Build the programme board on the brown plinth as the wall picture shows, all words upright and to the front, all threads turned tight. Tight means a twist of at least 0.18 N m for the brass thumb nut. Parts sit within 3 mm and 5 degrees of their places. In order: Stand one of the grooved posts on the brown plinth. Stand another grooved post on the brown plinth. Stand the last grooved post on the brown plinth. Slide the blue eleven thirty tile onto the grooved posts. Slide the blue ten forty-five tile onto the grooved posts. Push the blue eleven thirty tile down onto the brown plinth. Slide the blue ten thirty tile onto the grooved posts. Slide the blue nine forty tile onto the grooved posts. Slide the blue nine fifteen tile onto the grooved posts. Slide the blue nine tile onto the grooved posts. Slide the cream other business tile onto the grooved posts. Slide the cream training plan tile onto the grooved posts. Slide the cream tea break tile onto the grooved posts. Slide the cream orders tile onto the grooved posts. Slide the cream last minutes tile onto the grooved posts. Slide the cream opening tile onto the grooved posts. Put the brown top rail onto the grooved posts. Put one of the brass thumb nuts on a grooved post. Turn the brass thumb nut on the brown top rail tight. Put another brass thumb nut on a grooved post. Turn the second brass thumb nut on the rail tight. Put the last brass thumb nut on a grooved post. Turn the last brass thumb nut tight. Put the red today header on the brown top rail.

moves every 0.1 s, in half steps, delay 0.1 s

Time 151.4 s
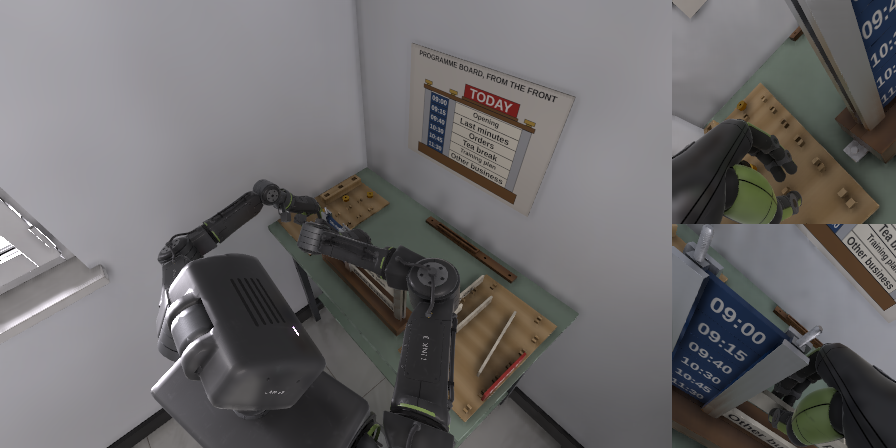C547 R488707399507600501580494560002t515538624i523555625m507555625r490543556l478542551e525653336 L452722449500600500409500458016t515469624i523438626m506438626r490460566l479461559e375676390

R502548496e496556496
R500528496e496536496
R500510496
hold
hold
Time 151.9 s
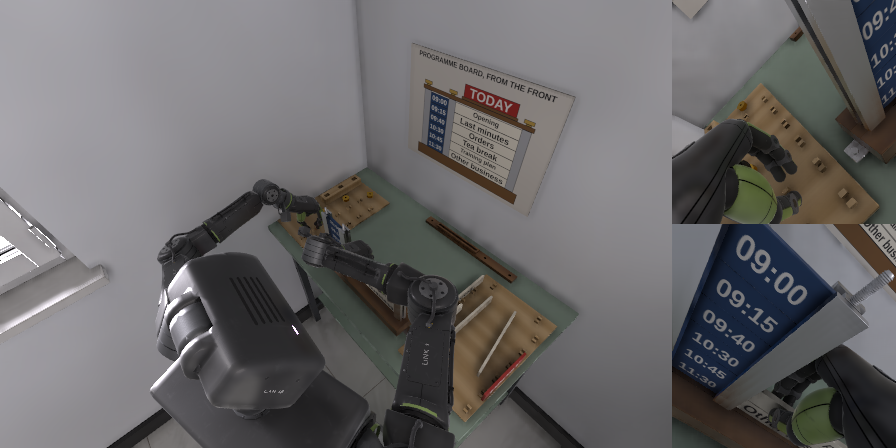C547 R488715399507600502580493560002t515539624i524555625m507555625r490543556l478542551e525661335 L452723449500600500409500458016t515469624i523438626m506438626r490460566l479461559e375676389

hold
Rt501506498i500497499m499497499
Rt500500499i500499500m500499500
Rt500498500i500502500m500502500
R500498498t500496500i500504500m500504500
Rt500494500i500507499m500507499r500499502l500499501
Ri500506500m500505500r500500504l501498505
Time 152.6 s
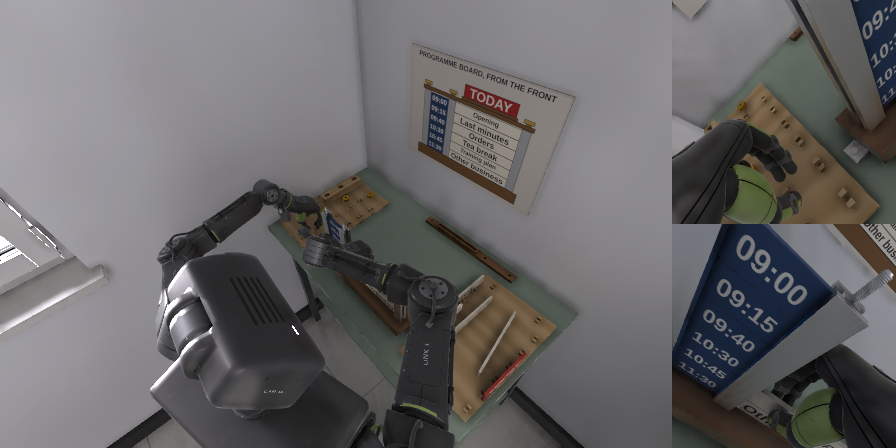C547 R488715399507600502580493560008t515535624i524558625m507558625r490543556l478542551e525661335 L452723449500600500409500458016t515469624i523438626m506438626r490460566l479461559e375676390

Ri500503500r500499503l500499503
Rt500499500r500498506l501499505
R502488498r500498505l501499504
R502474498r500499505
R506454497500498500500r500500502
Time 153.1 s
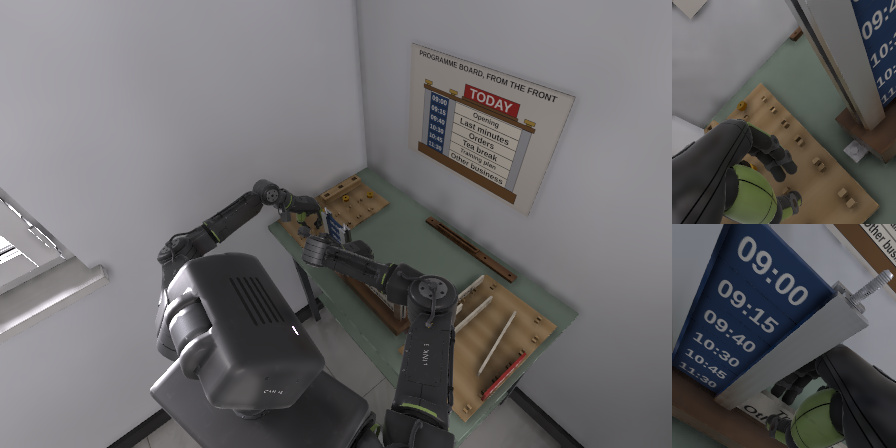C547 R488714399507600502580493560017t515531624i524562625m507562625r490540564l479539558e525660335 L452723449500600500409500458016t515469624i523438626m506438626r490460566l479461559e375676390

R514436497500496500500r500500502l500500501
R538426494500486500500
R567428489500472500500
R591438487502458500500t500503500i500499500m499499500e607458447
R603450484502446502500t500507498i499497499m499497499r500500498l501500499 Le500498502
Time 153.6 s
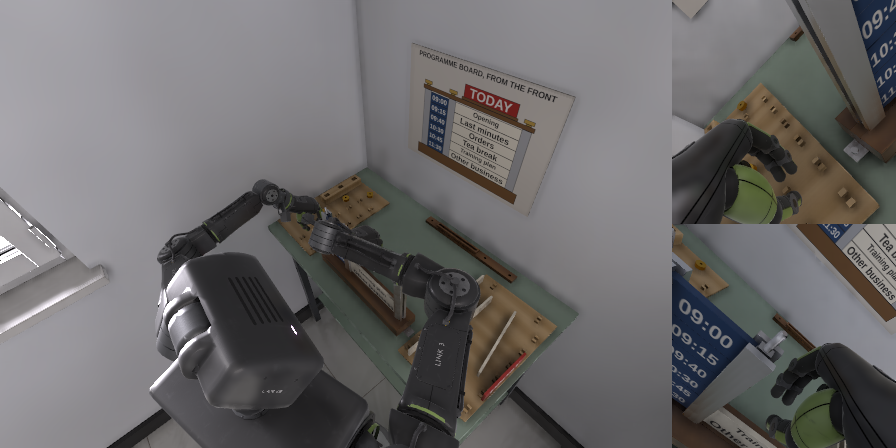C547 R498697398507600503570493572016t515531624i524562625m507562625r490540566l478539559e542650328 L452723449500600499409500458016t515469624i523438626m506438626r490460566l479461559e375676390

R606460479500442502500t500502500i500499500m500499500r500500499l501500500
R608466475502440500500t500505499i500498500m500497499r500500499l500500499
R608478473502438500500t500499500i500501500m501500500r500500501l500500501
R610484471500438502500t500497501m500501501
R609494467500440502500i500501500m500501501
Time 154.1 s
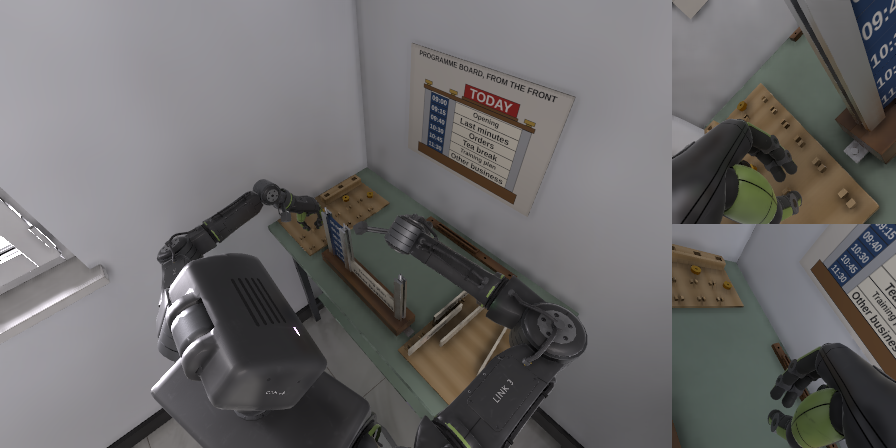C547 R527688393503600507521492597009t515536623i523560625m507560625r490540565l479539559e569649300 L452722449500600500409500458016t515469624i523438626m506438626r490460566l479461559e375676390

R605504466502442502500
R599518466502442500500
R589538465502442500500
R573564469502444502500
R554588475500446502500
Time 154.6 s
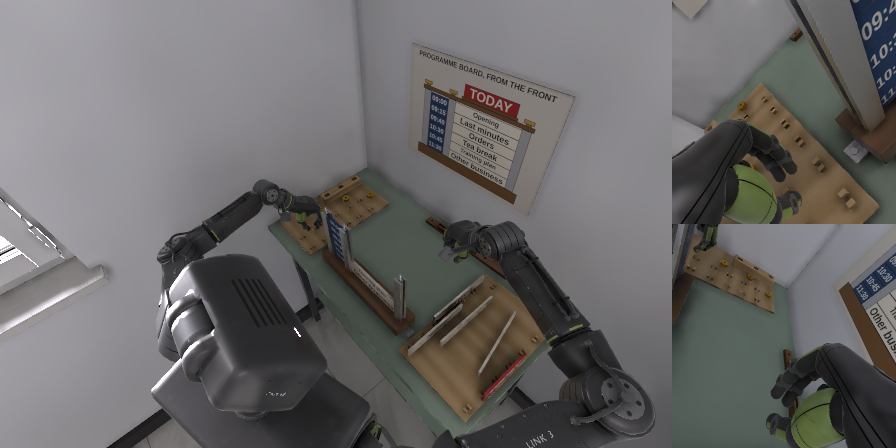C547 R556696384496600509463491593013t515533625i524561625m506561625r490540566l479539560e576657283 L452722449500600500409500458016t515469624i523438626m506438626r490460566l479461559e375676390

R534600481500454500500
R517598488502468500500e487544511
R505582493502482498500e487536511
R502558496e491526507
R500534496
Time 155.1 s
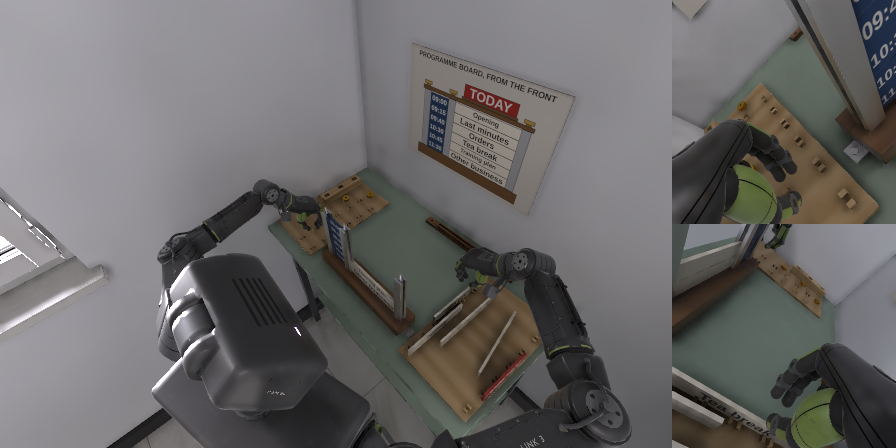C547 R561719381494600508441490580013t515533625i524561625m506561625r490540566l479539560e573669285 L452722449500600500409500458016t515469624i523438626m506438626r490460566l479461559e375675390

R500512498500500500500
hold
hold
hold
R500518498
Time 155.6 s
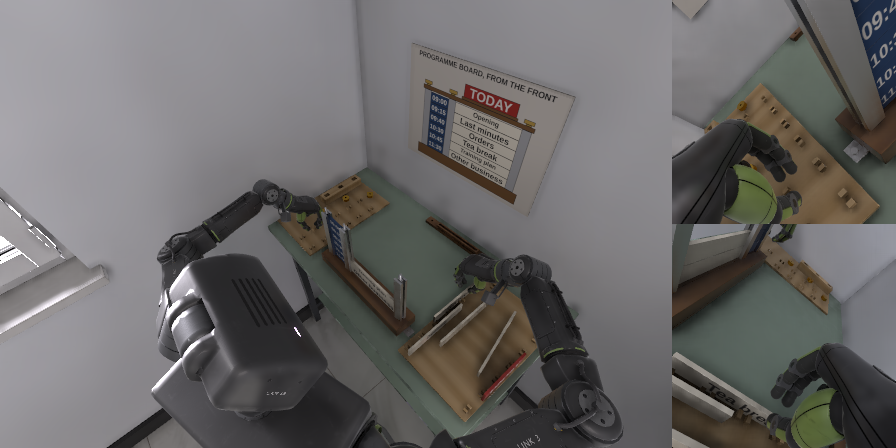C547 R561722381494600508441490580013t515533625i524561625m506561625r490540566l479539560e573670286 L452723449500600500409500458016t515469624i523438626m506438626r490460566l479461559e375676390

R498536498
R498538496
R500528498
R500514498
hold
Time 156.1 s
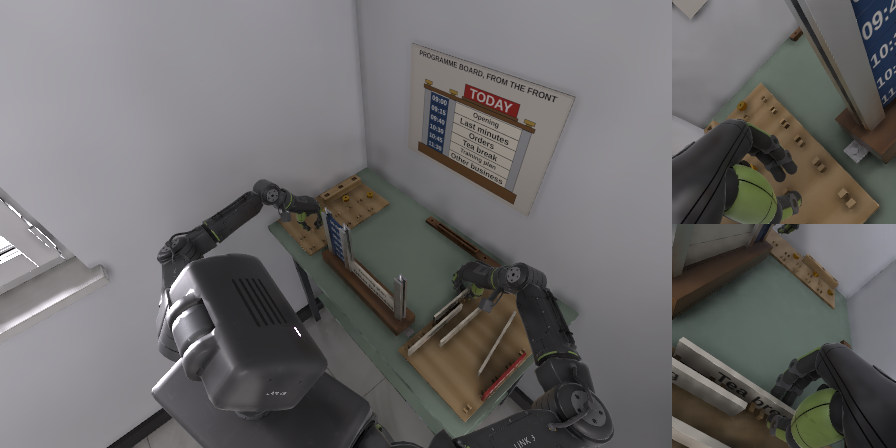C547 R560730381494600508441490580013t515533625i524561625m506561625r490540566l479539560e571674286 L452723449500600500409500458016t515469624i523438626m506438626r490460566l479461559e375676390

hold
Rt500506500i500496501m500495500
hold
Rt500506500i500495500m500495500
Rt500505500i500493500m500494500
Rt500500499i500494500m500499500
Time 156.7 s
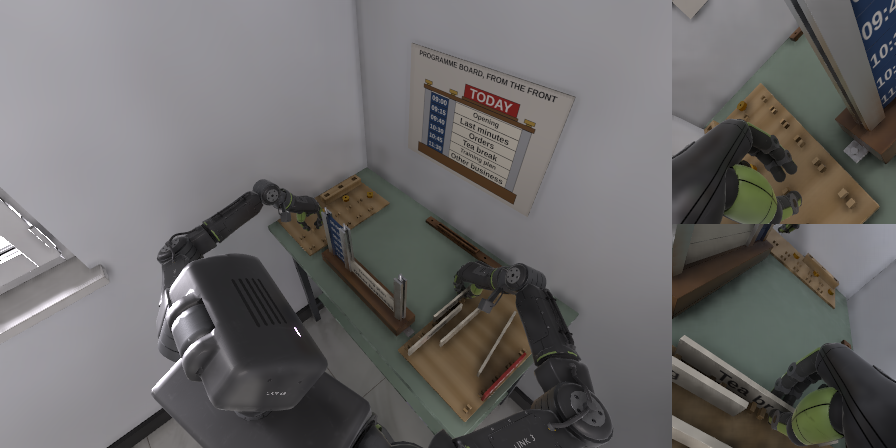C547 R560730381494600508441490580004t515537625i524556626m506556626r490540566l479539560e571674286 L452723449500600500409500458016t515469624i523438626m506438626r490460566l479461559e375676390

Rt500504499i500498499m500498499
Rt500509497i499497498m500496498r500500499l500500499
Rt501514495i499496497m499494497r500500497l500500497
Rt501514495i498494497l501500497
Rm499494497r500500497
